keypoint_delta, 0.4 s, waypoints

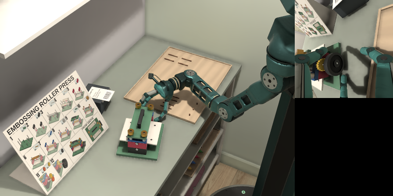R 9 1256 1399, -69 63 -36, 52 77 37, 104, tips 0 -58 153, 49 28 153, -57 33 152. Base. Camera 1303, 1 65 76, 100 -1 0

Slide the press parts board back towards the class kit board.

R510464533492515518490500574t500494500i506503500m502499501 B500500500
